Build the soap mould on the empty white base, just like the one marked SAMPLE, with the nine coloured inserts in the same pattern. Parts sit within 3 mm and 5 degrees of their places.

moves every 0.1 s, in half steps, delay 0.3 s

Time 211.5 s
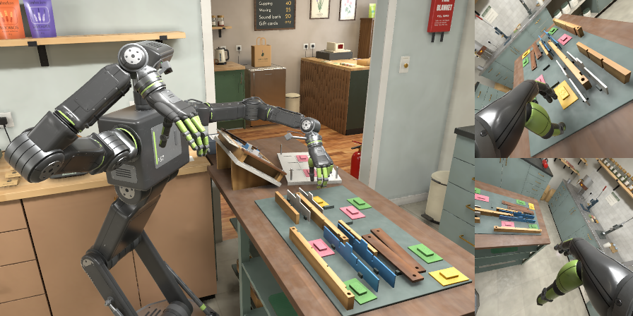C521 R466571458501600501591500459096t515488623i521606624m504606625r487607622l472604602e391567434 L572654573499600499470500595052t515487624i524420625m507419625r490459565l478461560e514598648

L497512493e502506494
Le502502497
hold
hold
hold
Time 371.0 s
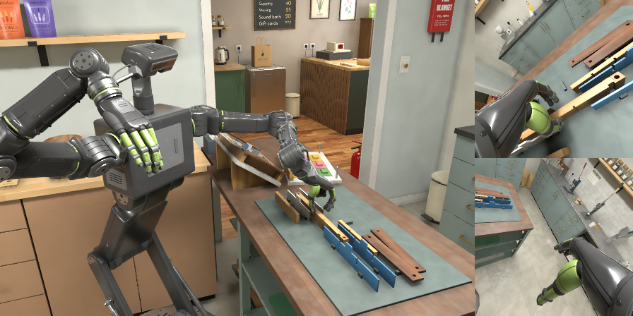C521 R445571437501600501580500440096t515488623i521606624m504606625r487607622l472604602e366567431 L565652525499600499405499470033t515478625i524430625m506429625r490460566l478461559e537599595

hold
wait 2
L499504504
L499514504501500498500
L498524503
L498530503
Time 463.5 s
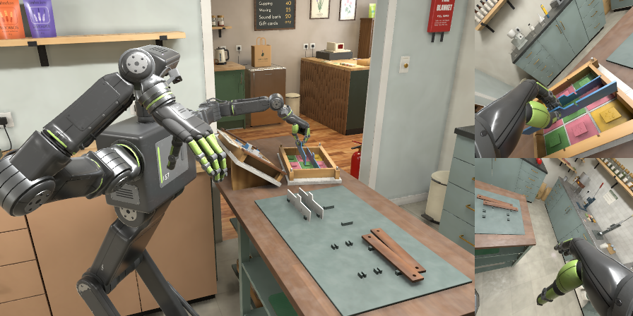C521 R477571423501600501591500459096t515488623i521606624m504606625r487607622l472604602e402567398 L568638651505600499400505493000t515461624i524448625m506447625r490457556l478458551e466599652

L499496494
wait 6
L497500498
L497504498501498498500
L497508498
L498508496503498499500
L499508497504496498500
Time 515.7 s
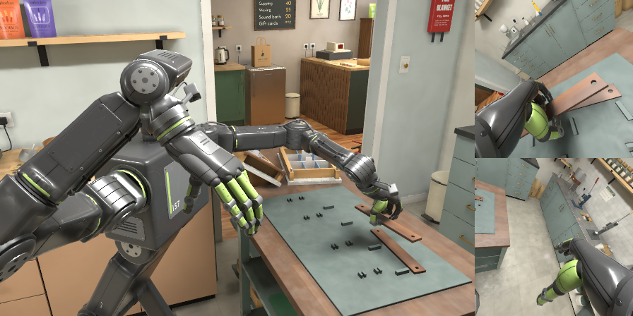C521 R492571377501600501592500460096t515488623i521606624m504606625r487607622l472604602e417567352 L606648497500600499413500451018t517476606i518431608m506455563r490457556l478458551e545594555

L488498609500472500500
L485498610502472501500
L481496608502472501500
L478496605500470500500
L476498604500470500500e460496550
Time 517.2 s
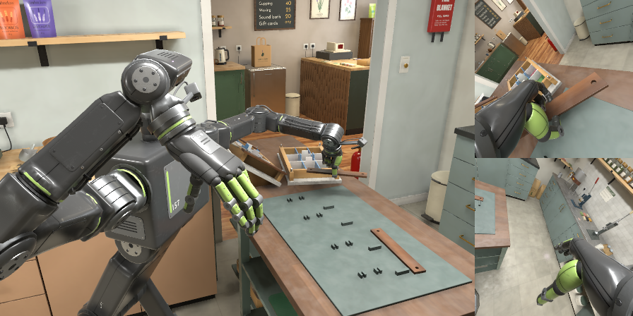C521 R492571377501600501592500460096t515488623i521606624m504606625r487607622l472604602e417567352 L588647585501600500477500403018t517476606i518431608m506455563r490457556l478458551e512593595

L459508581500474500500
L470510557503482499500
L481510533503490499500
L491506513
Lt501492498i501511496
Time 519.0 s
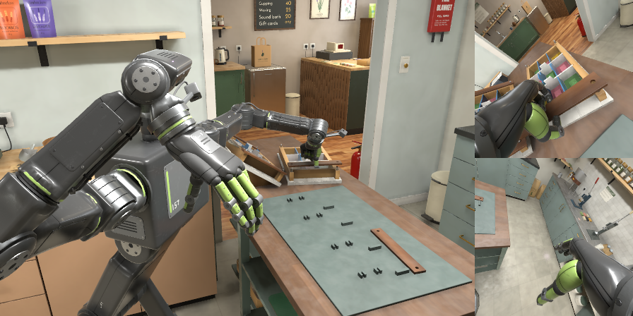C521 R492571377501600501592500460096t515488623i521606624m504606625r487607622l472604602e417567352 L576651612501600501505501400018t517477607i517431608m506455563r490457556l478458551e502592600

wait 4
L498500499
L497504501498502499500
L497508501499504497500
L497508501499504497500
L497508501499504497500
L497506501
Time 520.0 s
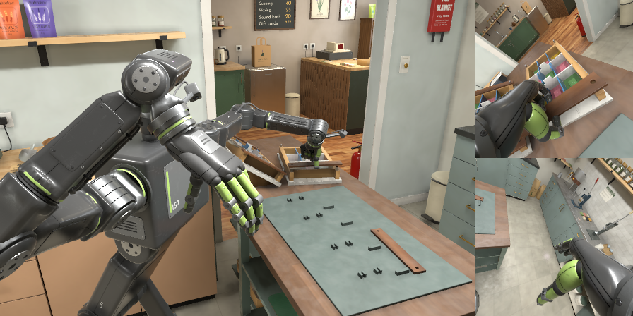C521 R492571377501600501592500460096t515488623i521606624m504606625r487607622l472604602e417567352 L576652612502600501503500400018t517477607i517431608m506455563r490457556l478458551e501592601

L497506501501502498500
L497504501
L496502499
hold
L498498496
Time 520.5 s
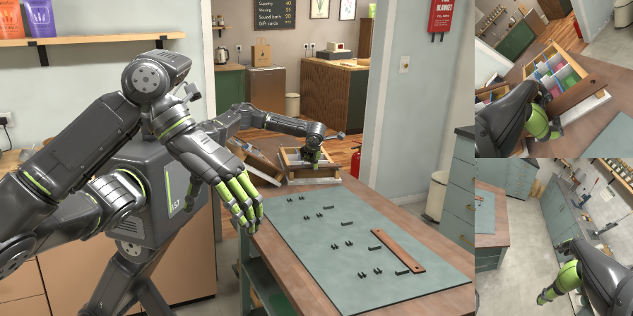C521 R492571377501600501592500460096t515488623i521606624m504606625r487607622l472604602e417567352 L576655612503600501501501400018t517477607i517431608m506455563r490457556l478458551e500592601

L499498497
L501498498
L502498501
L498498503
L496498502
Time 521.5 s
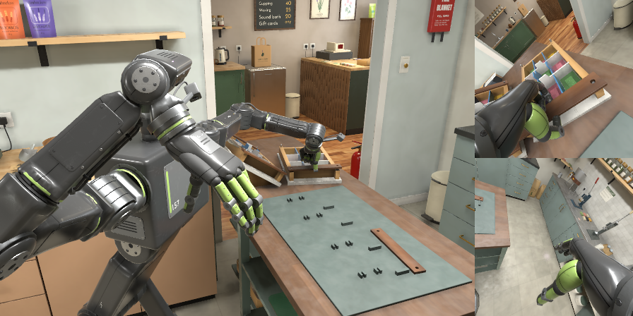C521 R492571377501600501592500460096t515488623i521606624m504606625r487607622l472604602e417567352 L576656612503600501501501400018t518477607i517432608m506455563r490457556l478458551e500592601

L498500503
L497500501
L498502499
L498504499
L498506499
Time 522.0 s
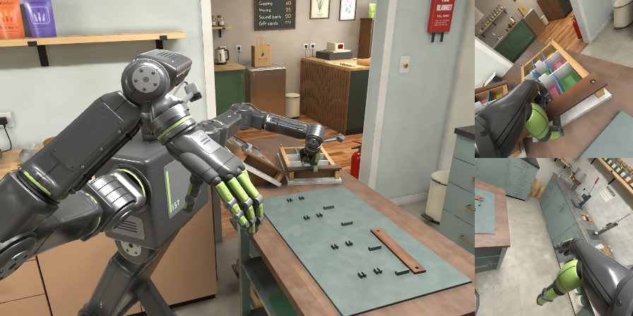C521 R492571377501600501591500460096t515488623i521606624m504606625r487607622l472604602e417567352 L576656612503600501501501400018t518477607i517432608m506455563r490457556l478458551e500592601

L498504499
L498504499
Lt499491497i502510496
hold
hold
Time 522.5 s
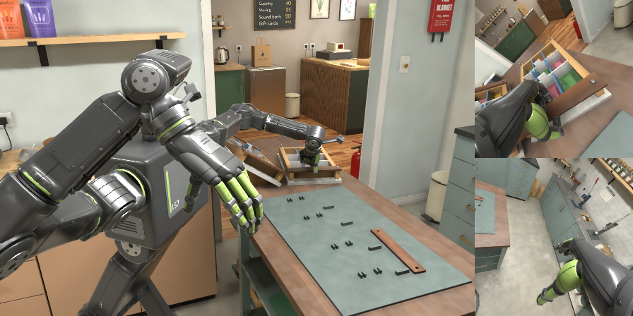C521 R492571377501600501592500460096t515488623i521606624m504606625r487607622l472604602e417567352 L576658612504600501501501400018t518477607i517432607m506455563r490457556l478458551e501592601

L500498500500500500500
hold
hold
hold
hold
hold
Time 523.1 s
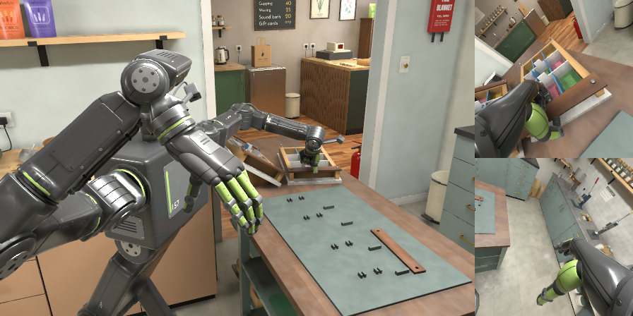C521 R492571377501600501592500460096t515488623i521606624m504606625r487607622l472604602e417567352 L576658612504600501501501400018t517477607i517432607m506455563r490457556l478458551e501592601

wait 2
Lt499493497i501508497
Lt500497499i501503499
Lt500501500i500499500
Lt500503500i500497500
Lt498505501i499496500
Lt498507500i499492500m500501505r500502503l500500502
Lt499505500i499491501m500501506r500502506l501502505
Lt500501499i499495500m500500506r500501505l500501503
Li499500500m500500506r500500503l501502505
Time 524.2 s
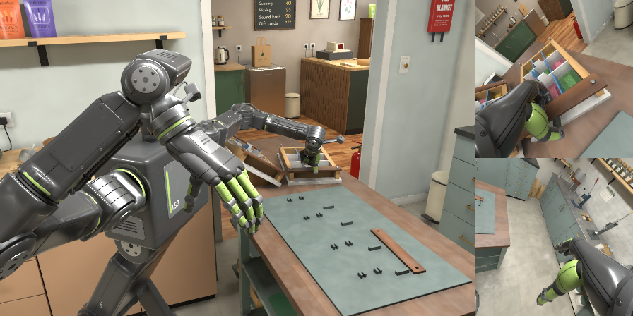C521 R492571377501600501592500460096t515488623i521606624m504606625r487607622l472604602e417567352 L576658612504600501501501400024t516481608i517428607m506455563r490458556l478458551e501592601

Li500502500m500500505r500500502
Lm500500504r500500502
Lr500500502l500500502
Lr500500502
L497496498i500499500r500500502
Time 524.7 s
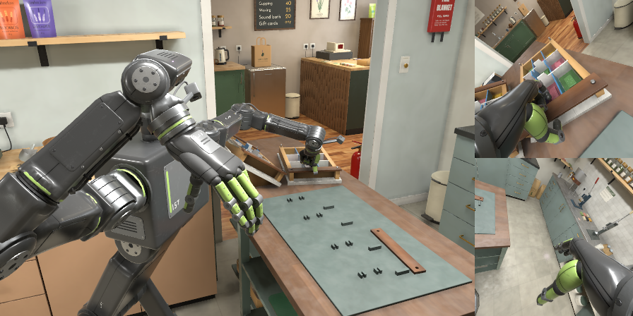C521 R492571377501600501592500460096t515488623i521606624m504606625r487607622l472604602e417567352 L576658612504600501501501400029t516484607i516423607m506456573r490459563l479461558e501592601

L499488494500502500500
L503478488499504502500r500500501
L513468466499510502500
L524464439500520500500
L533468418500526500500
L537476407500530500500
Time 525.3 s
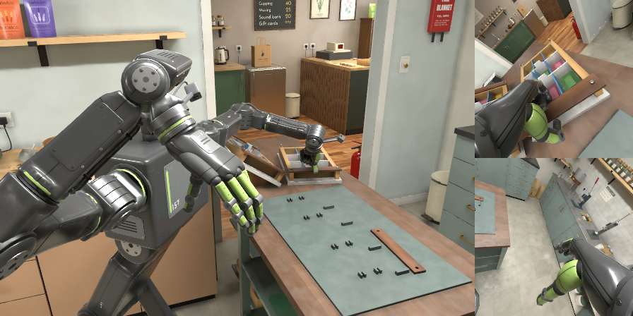C521 R492571377501600501592500460096t515488623i521606624m504606625r487607622l472604602e417567352 L577655610503600500499500400029t516484607i516422607m506456574r490459565l479461559e501592601

L538484403500532500500
L536490402500530500500
L536496402499530502500
L534498402499532502500
L532498401500532500500
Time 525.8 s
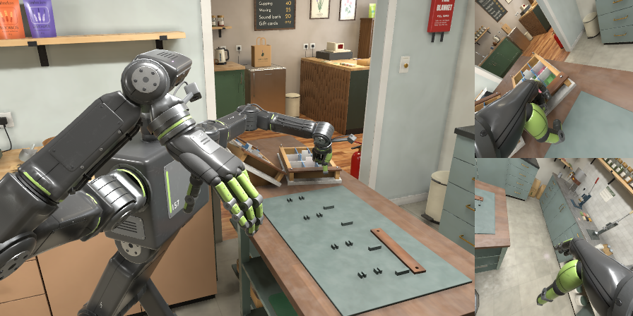C521 R492571377501600501591500460096t515488623i521606624m504606625r487607622l472604602e417567352 L587649587503600500472501404029t516484607i516422607m506456574r490459566l479461559e510594596

L532496401500530500500
L532496401500530500500e547500462
L530498400500530500500
L527498401500530500500
L527498401499532502500
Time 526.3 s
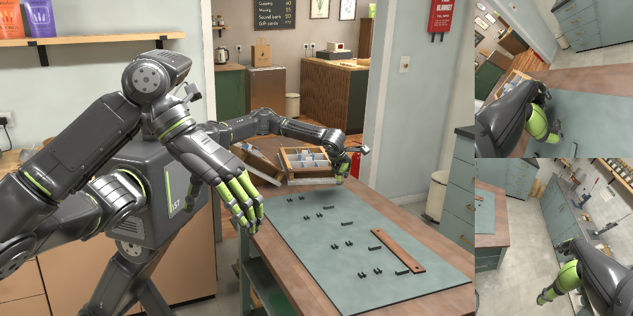C521 R492571377500600501592500460096t515488623i521606624m504606625r487607622l472604602e417567352 L596648560501600499446500416029t516484607i516422607m506456574r490459566l479461559e523595586

L526498400498532499500
L526498400498530499500
L523500400500530500500e540498443
L523500400500530500500
L521502399500530500500
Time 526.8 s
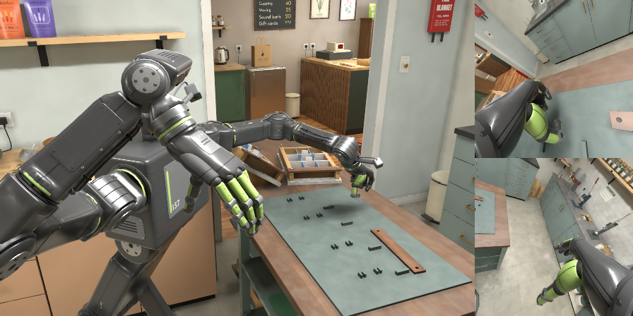C521 R492571377500600501592500460096t515488623i521606624m504606625r487607622l472604602e417567352 L604649532501600499423500436029t516484607i516422607m506456574r490459566l479461559e535597573

L521506399500532500500
L520516401500532500500
L518524404500528500500
L514536418498524499500
L510546435498520499500
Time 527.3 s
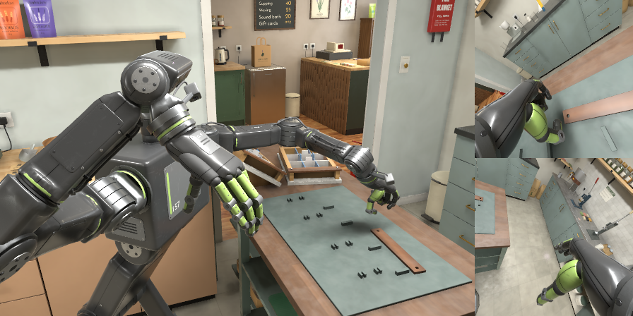C521 R492571376501600501592500460096t515488623i521606624m504606625r487607622l472604602e417567352 L611650504499600499408499461029t516484607i516422607m506456574r490459566l479461559e544598556

L504546462501512498500
L500534486501506498500e501510484
L498516499498502499500
hold
L498500503
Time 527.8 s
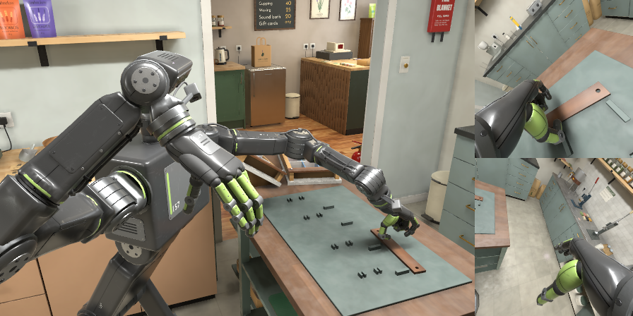C521 R492572376501600501592500460096t515488623i521606624m504606625r487607622l472604602e417567352 L614662486499600500402499478029t516484607i516422607m506456574r490459566l479461559e547603544

hold
hold
hold
hold
L499498504
L498498506
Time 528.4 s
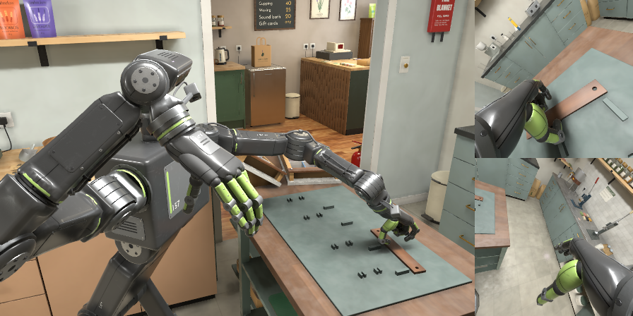C521 R492572376501600501591500460096t515488623i521606624m504606625r487607622l472604602e417567352 L615663486499600499402499478029t516484607i516422607m506456574r490459566l479461559e547603545

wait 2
L499498502
hold
L499500502
L497508501
L497516501
L497524501
L499528502
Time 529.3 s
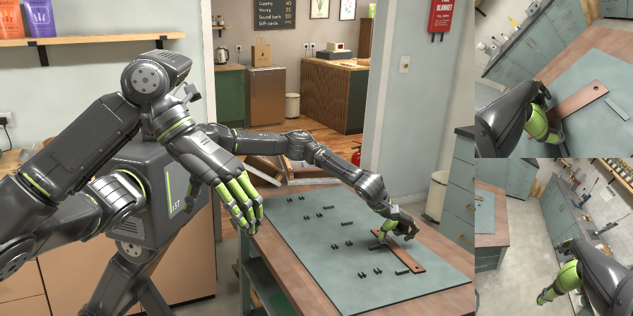C521 R492572376501600501592500460096t515488623i521606624m504606625r487607622l472604602e417567352 L615663487499600499402499478029t516484607i516422607m506456574r490459566l479461559e547604545

L499522502
L499512502
hold
hold
hold
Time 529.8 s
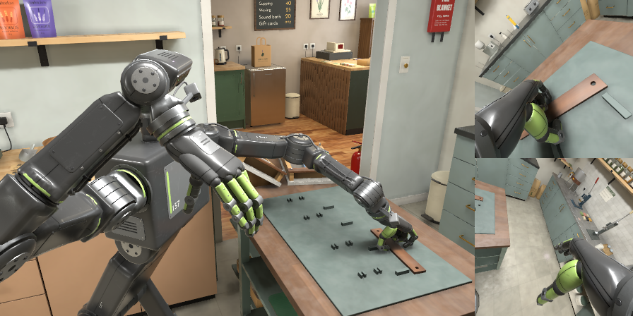C521 R492572376501600501592500460096t515488623i521606624m504606625r487607622l472604602e417567352 L615669486499600499402499478029t516484607i516422607m506456574r490459566l479461559e547607544

Lt500496500i500505501
Lt501495500
hold
Lt501497500i501505500
Li500505500
Lt500498500i501505500
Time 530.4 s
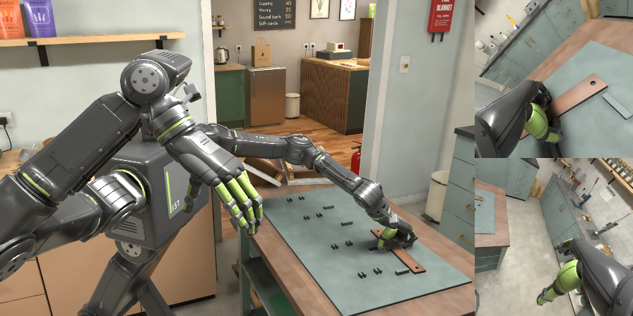C521 R492572376501600501592500460096t515488623i521606624m504606625r487607622l472604602e417567352 L615669486500600499402500478024t516480607i516426608m506456574r490459566l479461559e547607544

Lt499502500i500501500
Lt500498499i501504499m500500498r500500499l500500499
Lt500494498i501507498m500500497r500500497l501500497
Lt500492497i501508497m500500497
Lt500491498i501509498m500500497r500500497l501499497
L499488502t501490497i501509497m500500497r500500497
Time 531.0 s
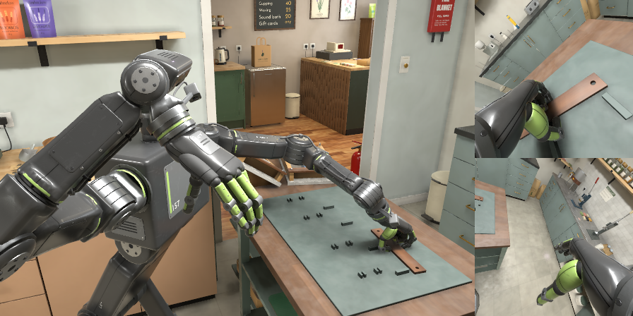C521 R492572376501600501592500460096t515488623i521606624m504606625r487607622l472604602e417567352 L615670486500600499402499478020t517478606i517431607m506456573r490459565l479461559e547607544

L499474502m500500497l500500498
L499454502m500500497r500500497l500500498
L499438502
L499424502i502510496m500500497r499499497l500499498e504464505
L497422501e504464501
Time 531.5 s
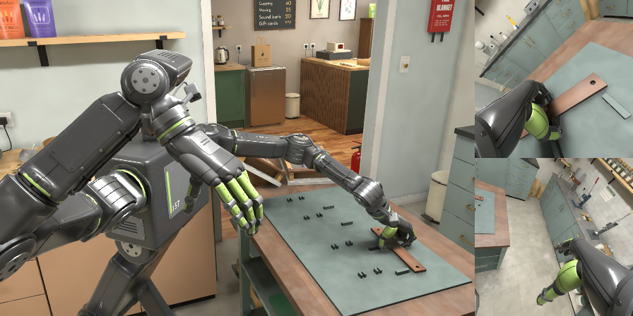C521 R492572376501600501592500460096t515488623i521606624m504606625r487607622l472604602e417567352 L615666486499600499402499478019t517477607i517431608m506456568r491459560l479460555e547605545

L497436501m500500497l500499498e502472501
L499456502
L499478502m500499498r500499499l500499499
L499492502
hold
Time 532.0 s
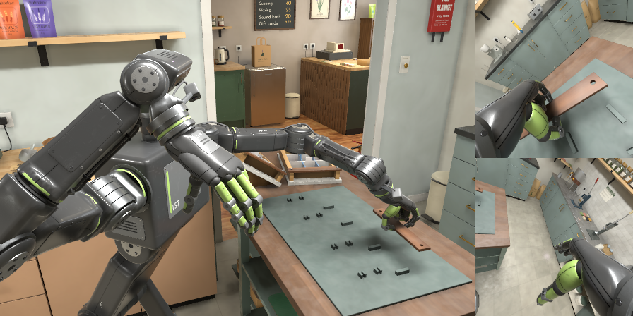C521 R492571376501600501592500460096t515488623i521606624m504606625r487607622l472604602e417567352 L615649486500600499402499479019t517477607i517431608m507456564r490459557l478459552e547597546

hold
hold
B499502500
B493508500
B485516500
B478525500
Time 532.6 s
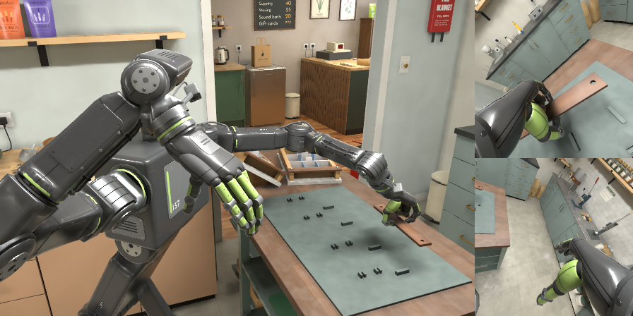C521 R492572377501600501592500460096t515488623i521606624m504606625r487607622l472604602e417567353 L615647487499600500402499478019t517477607i517431608m506455562r490458556l478458551e547597546

B471533500
B465540499
B461545499
B459547499
B458548500
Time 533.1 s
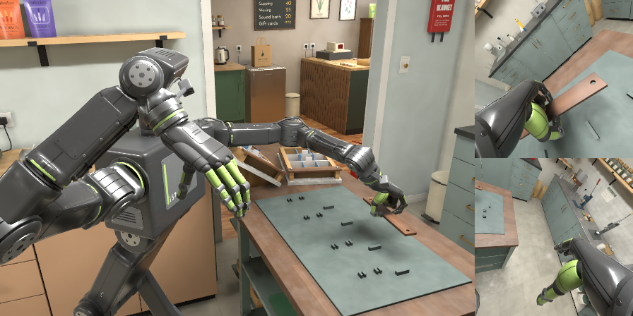C521 R486571396501600501592500460096t515488623i521606624m504606625r487607622l472604602e411566371 L608647505499600499402499478019t517477607i517431608m506455562r490458556l478458551e541597566

B459547500
B461545499
B465540499
B470534500
B477527500
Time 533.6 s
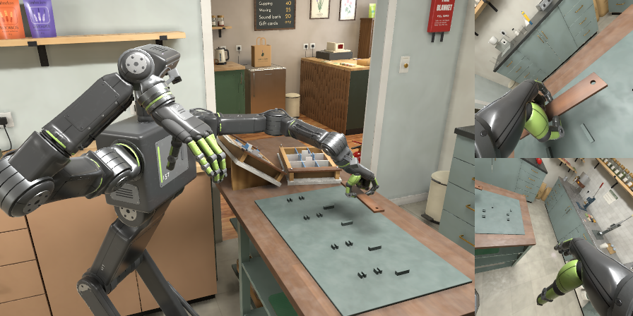C521 R475571428501600501591500459096t515488623i521606624m504606625r487607622l472604602e400567404 L598647538499600499402499479019t517477607i517431608m506455562r490458556l478458551e531597597

B484519500
B492509500
hold
hold
hold
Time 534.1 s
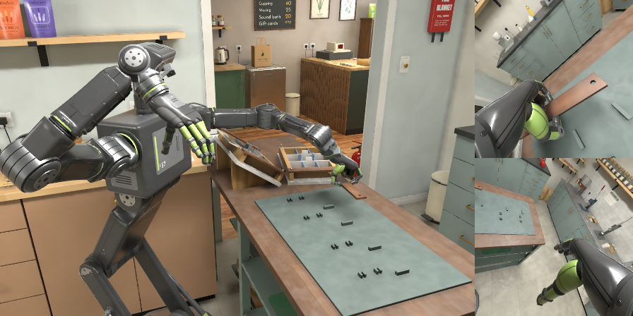C521 R470571446501600500591500459096t515488623i521606624m504606625r487607622l472604602e395567421 L593647555499600499402499479019t517477607i517431608m506455562r490458556l478458551e526597613

hold
hold
hold
hold
hold
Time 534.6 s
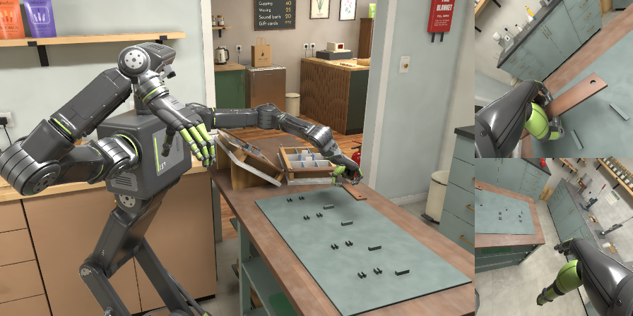C521 R470572444501600501591500459096t515488623i521606624m504606625r487607622l472604602e395567420 L593647553499600499402499479019t517477607i517431608m506455562r490458556l478458551e526597614

hold
L499496502
L496488509500498500500
L495478523500494500500
L491474549500486500500
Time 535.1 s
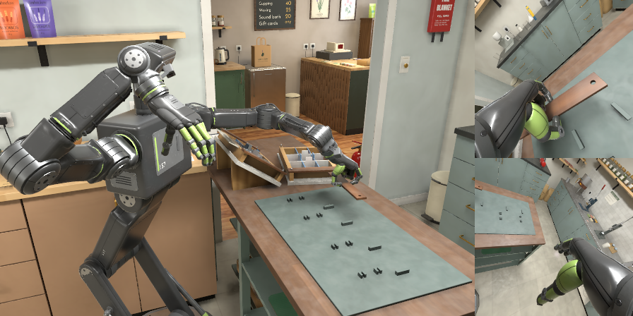C521 R470572444501600501591500459096t515488623i521606624m504606625r487607622l472604602e395567420 L593647554499600499402499479019t517477607i517431608m506455562r490458556l478458551e526597614

L489476574500478500500
L486482594500474500500
L483488602500470500500
L484492604500470500500e476490558
L484494604500470500500
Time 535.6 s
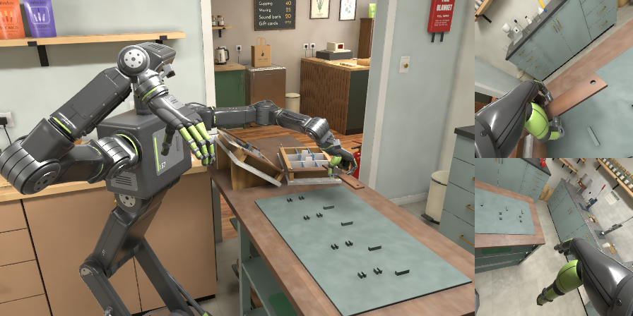C521 R470572444501600501591500459096t515488623i521606624m504606625r487607622l472604602e395567420 L591642569500600499407499464019t517477607i517431608m506455562r490458556l478458551e523595624

L484494604500470500500
L484496604499470502500t501491497i501510496r500499499
L484498604499468502500
L484498604502468501500
L484498604502470501500
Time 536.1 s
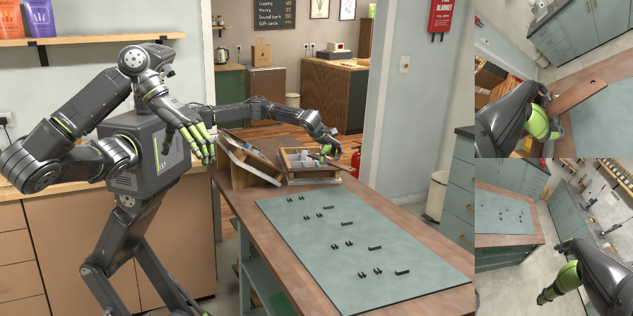C521 R470571444501600501591500459096t515488623i521606624m504606625r487607622l472604602e395567420 L586641600500600498423499437019t517477607i517431608m506455562r490457556l478458551e515594640

L484498604500470500500
L482498603500470500500
L482498603502470501500e473492530
L483496602502470501500
L485496603500470500500
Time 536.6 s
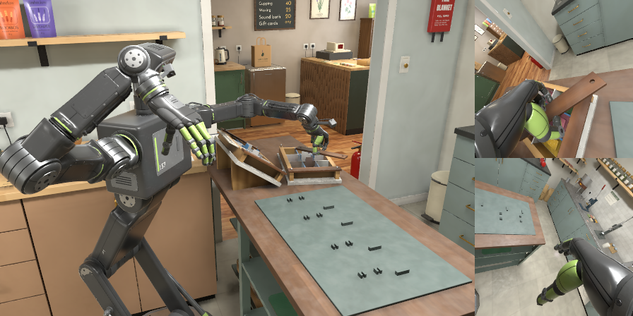C521 R470571444501600501591500459096t515488623i521606624m504606625r487607622l472604602e395567420 L583641626500600498442498419019t518477607i517431608m506455562r490457556l478458551e505594651

L482498603500468500500
L482498603501468498500
L482500603501470498500
L482502603502470501500
L483506602502470501500
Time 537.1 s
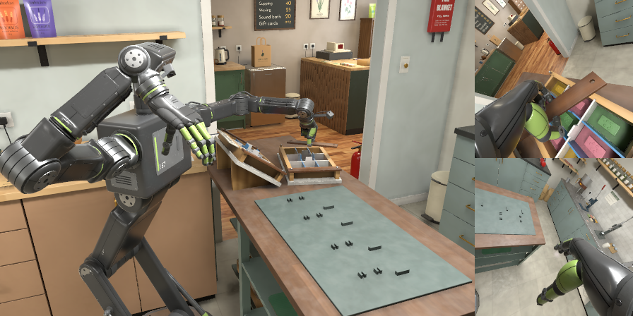C521 R470571445501600501591500459096t515488623i521606624m504606625r487607622l472604602e395567420 L579641655500600498468498405019t518477607i517431608m506455562r490457556l478458551e498593658

L484510597501470498500
L484520590501474498500
L485528577500478500500
L490528548500486500500
L495522523503492499500
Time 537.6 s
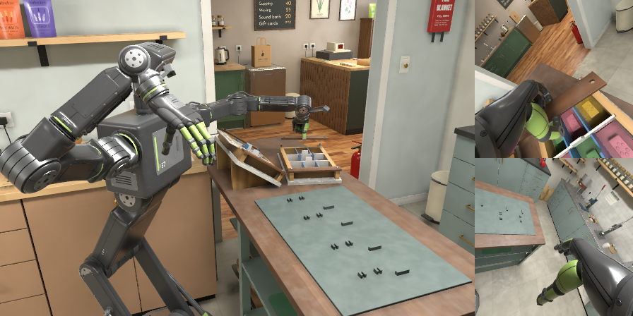C521 R470571445501600501591500459096t515488623i521606624m504606625r487607622l472604602e395567420 L575645682500600498496498400019t518477607i517431608m506455562r490457556l478458551e496594659

L497510505
hold
hold
hold
hold
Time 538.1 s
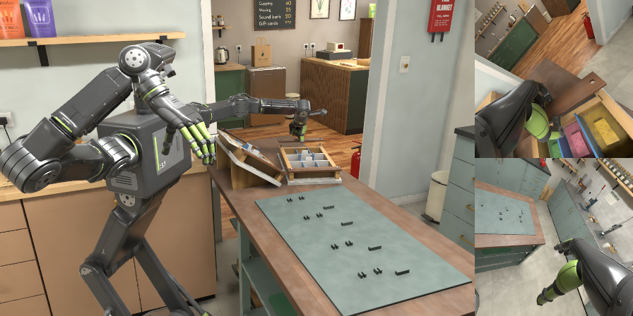C521 R470571445500600501591500459096t515488623i521606624m504606625r487607622l472604602e395567420 L574650689500600499503499400019t518477607i517431608m506455562r490457556l478458551e498595658

L498498499
hold
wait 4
L496494495
hold
hold
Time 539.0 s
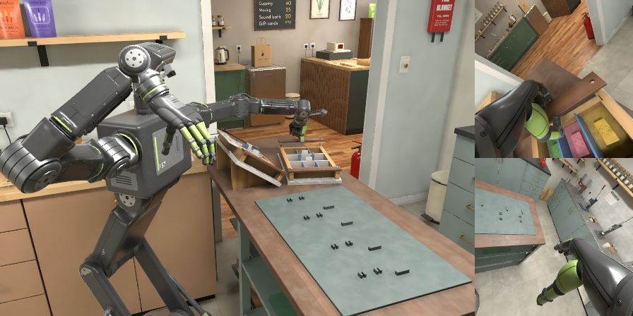C521 R470571445500600501591500459096t515488623i521606624m504606625r487607622l472604602e395567420 L574650689500600499503499400019t518477607i517431608m506455562r490457556l478458551e498595658

hold
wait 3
L496498499498502499500
L496504499
L497506501498504499500
L497508501
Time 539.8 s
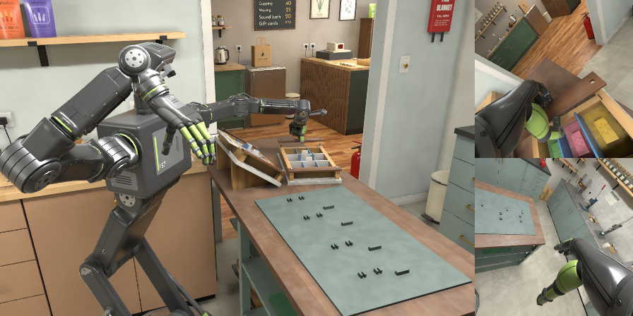C521 R470571445500600501591500459096t515488623i521606624m504606625r487607622l472604602e395567420 L574650689500600498503498400019t518477607i517431608m506455562r490457556l478458551e497595658

L497506501501504498500
L496506499
L496504499
L498502499
L500498500
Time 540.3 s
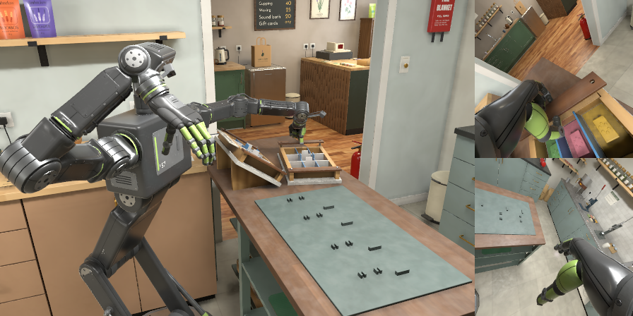C521 R470571445500600501591500459096t515488623i521606624m504606625r487607622l472604602e395567420 L574653689501600498499498400019t518477607i517431608m506455562r490457556l478458551e496596659

L499498502
L494496501
L494496498
L495498497
L498498496
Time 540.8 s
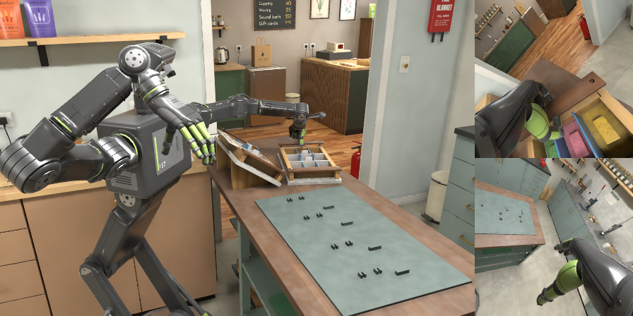C521 R470571445500600501591500459096t515488623i521606624m504606625r487607622l472604602e395567420 L574654689501600498500498400019t518477607i517431607m506455562r490457556l478458551e496596659

L498498496
L499498497
L500498500t499491497
L499498502
L497498501
L497500498
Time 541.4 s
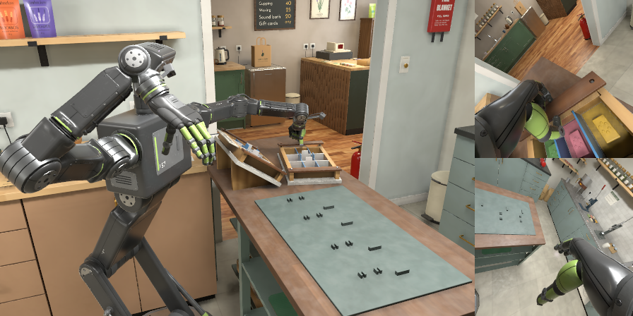C521 R470571445500600501591500459096t515488623i521606624m504606625r487607622l472604602e395567420 L574655689501600498500498400019t518477607i517431608m506455562r490457556l478458551e496596659

L496500495
hold
L496500499
L497502501
L498504499
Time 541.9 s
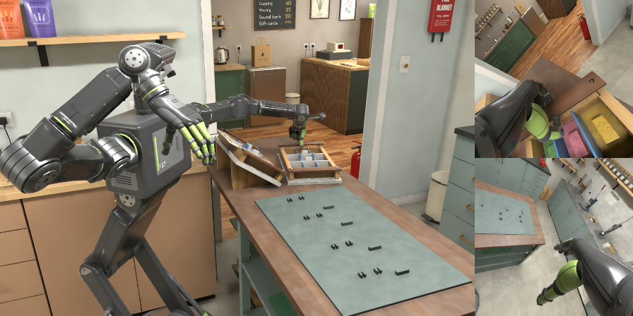C521 R470571445500600501591500459096t515488623i521606624m504606625r487607622l472604602e395567420 L574655689501600498500498400019t518477607i517431608m506455562r490457556l478458551e496596659

L498504499
L497504498
L497500498
hold
hold
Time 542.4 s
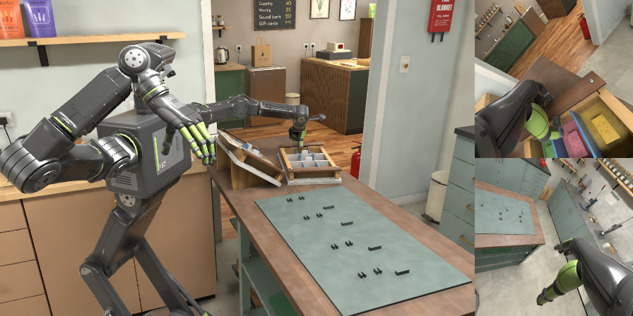C521 R470571445500600501591500459096t515488623i521606624m504606625r487607622l472604602e395567420 L574657689501600498500498400019t518477607i517431608m506455562r490457556l478458551e497597659

Lt499494498i501507497
Lt500498499i501502499
Lt500501500i500499500
Lt500504500i500497500
Lt498506501i499495500m500500501r500500501
Lt498507500i499493500m500501505r500501502l500500503
Lt498503500i499495500m500502507r500502506l501502505
Lt500501499m500502508r500501504l501503504
Lm500500506l501502504
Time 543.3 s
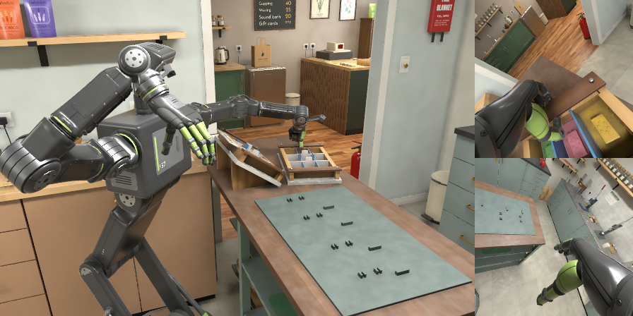C521 R470571445500600501591500459096t515488623i521606624m504606625r487607622l472604602e395567420 L574657689501600498500498400026t517482607i517426608m506455563r490457556l478458551e497597659

L497490501m500499504r500502503l500501504
L497480501r500502503l500500503
L497470498m500500501r500501503
L497464498m500500501r500500502
L496470499
